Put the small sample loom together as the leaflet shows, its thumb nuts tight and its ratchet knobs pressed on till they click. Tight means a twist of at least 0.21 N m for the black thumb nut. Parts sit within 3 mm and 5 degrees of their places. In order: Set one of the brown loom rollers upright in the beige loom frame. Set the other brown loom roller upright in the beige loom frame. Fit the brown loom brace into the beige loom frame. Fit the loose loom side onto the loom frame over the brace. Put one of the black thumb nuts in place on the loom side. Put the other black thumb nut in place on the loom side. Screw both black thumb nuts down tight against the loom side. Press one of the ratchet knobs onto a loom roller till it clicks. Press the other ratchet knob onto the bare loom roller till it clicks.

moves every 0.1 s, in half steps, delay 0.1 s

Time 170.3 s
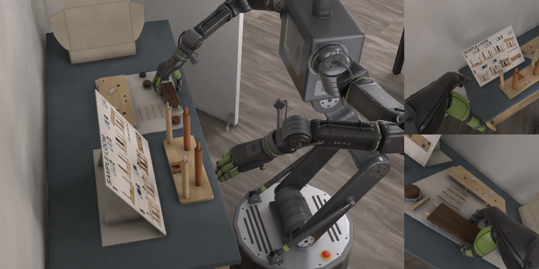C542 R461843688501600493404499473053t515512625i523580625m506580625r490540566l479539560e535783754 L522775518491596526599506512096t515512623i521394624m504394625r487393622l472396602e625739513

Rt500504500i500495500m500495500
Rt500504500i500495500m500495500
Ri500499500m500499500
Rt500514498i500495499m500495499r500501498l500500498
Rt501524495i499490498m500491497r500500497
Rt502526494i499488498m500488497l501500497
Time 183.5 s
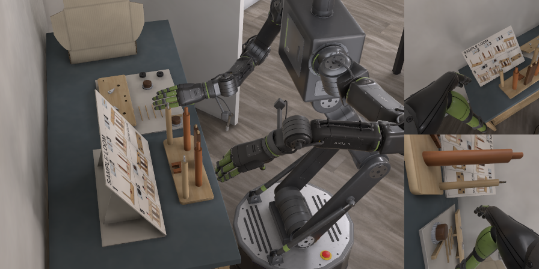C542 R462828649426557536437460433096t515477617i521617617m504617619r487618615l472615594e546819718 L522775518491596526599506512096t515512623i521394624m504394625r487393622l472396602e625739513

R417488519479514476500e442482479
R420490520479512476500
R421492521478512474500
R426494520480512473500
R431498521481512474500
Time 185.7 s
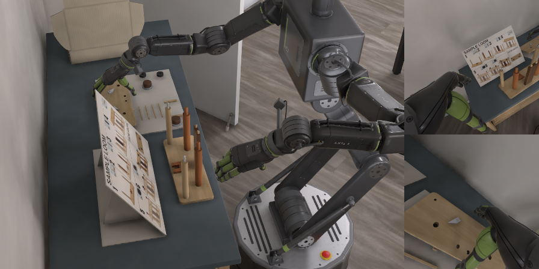C542 R413836669499600500403499476096t515477617i521617617m504617619r487618615l472615594e507796701 L522775518491596526599506512096t515512623i521394624m504394625r487393622l472396602e625739513

R504514502502500499500t500502501i500499500m500499500
R506520501t500505502i500498501m500499501
R503522500t500497498i500501500m500501500
R501520502i500501500
R501512502
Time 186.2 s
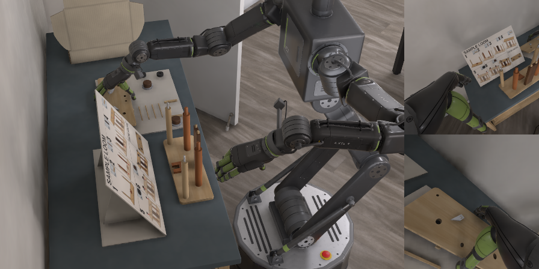C542 R413841668500600501403500476096t515480618i521616618m504616620r487617616l472614595e508796701 L522775518491596526599506512096t515512623i521394624m504394625r487393622l472396602e625739513

R502506503t500498500
hold
hold
R501498502t500505502i500495503m500495503r500494503l500495504
hold
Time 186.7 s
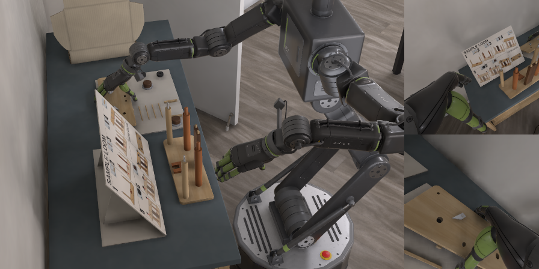C542 R413843669500600501403500476096t515477618i521616618m504617620r488617616l472614595e508797701 L522775518491596526599506512096t515512623i521394624m504394625r487393622l472396602e625739513

Rt500505502m500495503r500494503l500495504
Ri500498502m500495503r500496503l500491506
Ri500501500m500495503r500496502
Rm500495502r500496502
Rt500503502m500494501r500494501l500496502
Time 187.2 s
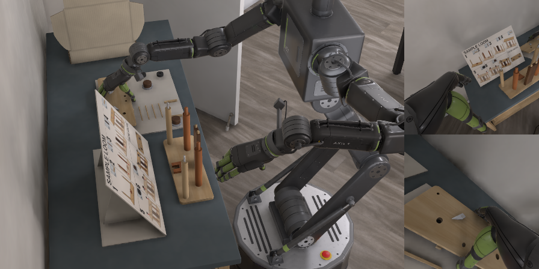C542 R413843669500600501403500476096t515483620i521613621m504608625r488609621l472602603e508797700 L522775518491596526599506512096t515512623i521394624m504394625r487393622l472396602e625739513

Rm500499500r500500501l500496502
Rt500502501i500497501r500501500l500501499
Rt500510502i500492503m500498500r500498501
Rt500519504i500488504m500494501r500496501
Rt500525504i500486504m500491501r500495501
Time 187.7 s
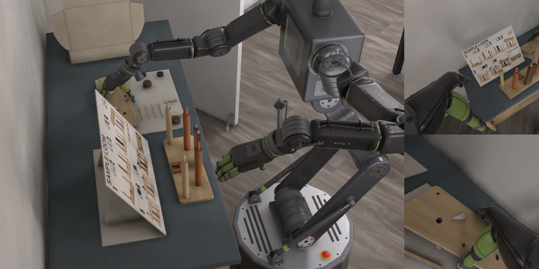C542 R413842669500600501403500476096t515487622i521610621m504607625r487608621l472602603e508797700 L522775518491596526599506512096t515512623i521394624m504394625r487393622l472396602e625739513

Rt500522503m500490501r500494501
Rt500522504i500487504m500490502l500500501
hold
Rt499521503r500495501
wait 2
R501494502
R501486502
R507468502497500500500t497520503i500486504m501489501
R518452504494498502500
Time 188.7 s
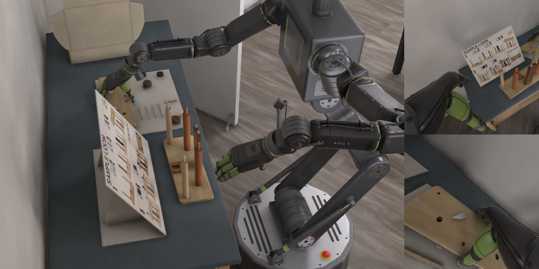C542 R413842669500600501403500476096t517488622i521610621m504607625r487608621l472602603e508797701 L522775518491596526599506512096t515512623i521394624m504394625r487393622l472396602e625739513

R538438507490494503500
R553430508484490502500
R563424501481488502500t496521502r501494502
R568420492480486503500
R566420478482488503500t495520502m501488501e521508532
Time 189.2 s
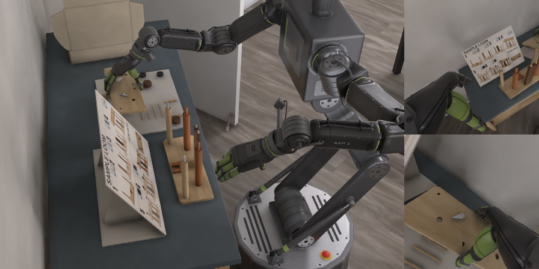C542 R426824668498599488405494469096t516488623i521611621m504608625r487609620l472602603e516802713 L522774518491596526599506512096t515512623i521394624m504394625r487393622l472396602e625739513

R564422465486490501500i500484505m501486501r501491502
R560422450488490501500
R554428442494492502500
R552432432t495518502l500499501
R548436424498498501500
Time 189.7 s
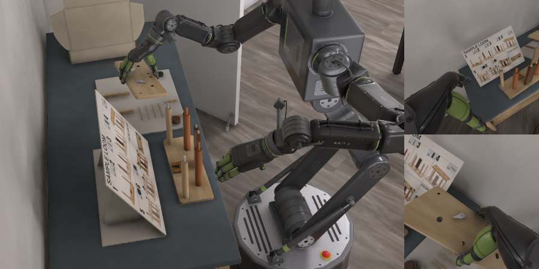C542 R442804655497597478408488462096t516489623i521612621m504609625r488610620l472603603e516802712 L522775518491596526599506512096t515512623i521394624m504394625r487393622l472396602e625739513

R545444419501498502500
R544450415503500500500
R544458412506502501500
R545464409507502500500e468472437
R548474407509504498500e461456451
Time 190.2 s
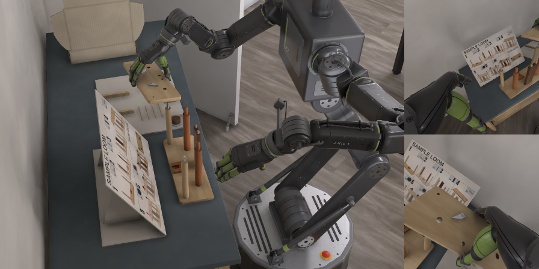C542 R453792634496598480408488462096t515488623i521611621m504608625r488609620l472602604e510799699 L522775518491596526599506512096t515512623i521394624m504394625r487393622l472396602e625739513

R550482406510506497500t495518502i499484505e458442457
R551490407510506497500e461438451
R553498411510508497500e468438447
R559508411510510497500e473436440
R561514415510510497500e481438434
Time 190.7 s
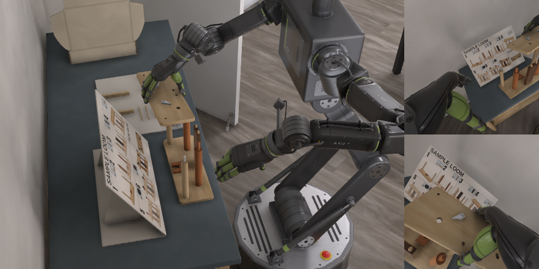C542 R466789608497600491406494467096t515488623i521611621m504608625r488609620l472602604e500785685 L522775518491596526599506512096t515512623i521394624m504394625r487393622l472396602e625739513

R558520424509508496500e488440434
R552522436506508495500e495444439
R538516457505506496500t495517502m501486502r501491503e499460456
R524510475503504498500e500470470
R513502490e499482486
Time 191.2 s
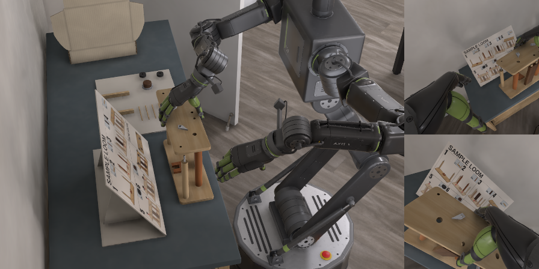C542 R480795589499600499403499474096t515488623i521611621m504608625r488609620l472602604e497770670 L522775518491596526599506512096t515512623i521394624m504394625r487393622l472396602e625739513

Rt495516502r501489503e500492493
R502496503
hold
hold
R504498502
R506500501497500500500e497490502
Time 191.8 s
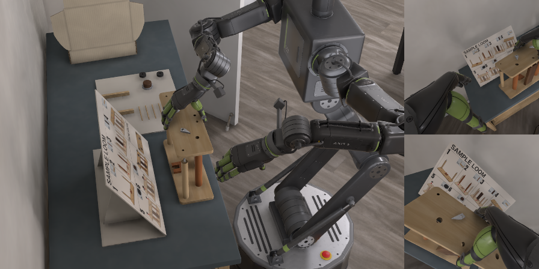C542 R481796587500600500403500475096t515487622i521611622m504608625r488609621l472601604e497768668 L522775518491596526599506512096t515512623i521394624m504394625r487393622l472396602e625739513

R507500502e495486504
R504498502497500500500e497488502
R504498502e499492498
hold
hold
